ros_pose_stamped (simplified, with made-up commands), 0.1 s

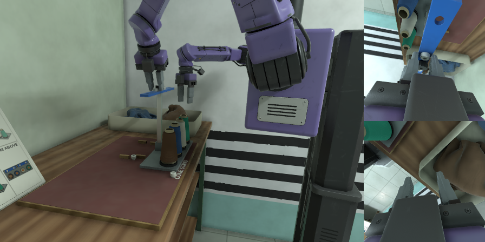R 454 -239 186, 0 0 -100, 91 -41 0, 50. L 445 61 272, 8 -46 -88, 98 18 0, 25. Base. Camera 62 762 341, 37 -90 -23, -92 -38 3
right_pose: {position: {x: 0.4541, y: -0.2386, z: 0.1859}, orientation: {x: -0.839, y: -0.544, z: -0.001, w: 0.002}}
right_gripper: {position: 0.0504}
left_pose: {position: {x: 0.4448, y: 0.0606, z: 0.2718}, orientation: {x: 0.621, y: 0.745, z: -0.157, w: 0.185}}
left_gripper: {position: 0.0253}
base: {forward: 0.0000, left: 0.0000, turn_left: 0.000}

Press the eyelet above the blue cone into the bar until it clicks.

right_pose: {position: {x: 0.4540, y: -0.2386, z: 0.1860}, orientation: {x: -0.839, y: -0.544, z: -0.001, w: 0.001}}
left_pose: {position: {x: 0.4449, y: 0.0604, z: 0.2724}, orientation: {x: 0.623, y: 0.747, z: -0.152, w: 0.178}}
left_gripper: {position: 0.0313}
